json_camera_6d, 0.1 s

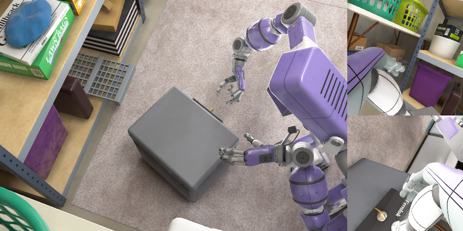R 217 -85 1761, -72 63 30, 63 77 -11, 46, tips 15 17 124, 24 77 125, 7 78 125, -10 40 66. L 208 95 1399, -61 -31 73, 77 -42 48, 96, tips 15 12 123, 21 -106 124, 4 -106 125, -13 -107 122. Camera 1902, -7 -43 -90
{"right": {"position": [0.217, -0.085, 1.761], "rotation": [0.301, -0.114, 0.947, 0.627, 0.772, -0.106], "gripper": 0.046, "thumb": [0.015, 0.017, 0.124], "index": [0.024, 0.077, 0.125], "middle": [0.007, 0.078, 0.125], "ring": [-0.010, 0.040, 0.066]}, "left": {"position": [0.208, 0.095, 1.399], "rotation": [-0.156, -0.855, -0.495, 0.773, -0.417, 0.477], "gripper": 0.096, "thumb": [0.015, 0.012, 0.123], "index": [0.021, -0.106, 0.124], "middle": [0.004, -0.106, 0.125], "ring": [-0.013, -0.107, 0.122]}}

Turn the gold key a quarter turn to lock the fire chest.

{"right": {"position": [0.218, -0.087, 1.760], "rotation": [0.299, -0.112, 0.948, 0.627, 0.772, -0.107], "gripper": 0.046, "thumb": [0.015, 0.017, 0.124], "index": [0.025, 0.077, 0.125], "middle": [0.007, 0.077, 0.125], "ring": [-0.010, 0.040, 0.066]}, "left": {"position": [0.208, 0.095, 1.399], "rotation": [-0.156, -0.855, -0.495, 0.773, -0.417, 0.477], "gripper": 0.096, "thumb": [0.015, 0.012, 0.123], "index": [0.021, -0.106, 0.124], "middle": [0.004, -0.106, 0.125], "ring": [-0.013, -0.107, 0.122]}}
